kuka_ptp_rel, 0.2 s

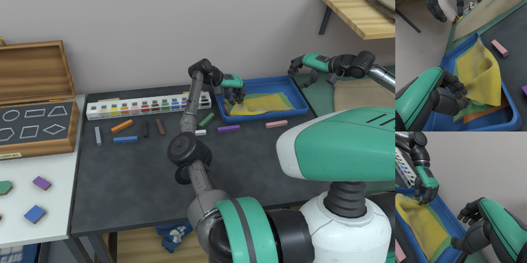R joints 109 60 -71 104 77 -50 18, 661 -156 951, 33 20 -92, 79 47 39, 40, tips 15 19 124, 21 74 126, 4 74 125, -13 75 122, -27 76 109. L joints 100 13 -56 39 100 -75 -61, 724 30 828, 5 -21 -98, -18 96 -21, 5, tips 15 -35 124, 21 -56 125, 4 -54 126, -13 -53 122, -28 -58 109. Torso joints 92. Base. Camera -141 343 1593, 69 -13 -72, -18 -98 1

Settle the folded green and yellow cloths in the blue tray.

R: GRIP(40.0)
L: PTP_REL {A1 0.18, A2 -0.34, A3 0.02, A4 -0.53, A5 -0.03, A6 -0.03, A7 -0.16}
L: GRIP(0.0)
L: SET_thumb({thumb_x 0.0, thumb_y -2.6, thumb_z 0.1})
L: SET_index({index_x 0.0, index_y 3.0, index_z 0.1})
L: SET_middle({middle_x 0.0, middle_y 4.1, middle_z 0.1})
L: SET_ring({ring_x 0.0, ring_y 3.3, ring_z 0.1})
L: SET_little({little_x -0.1, little_y 3.6, little_z 0.0})
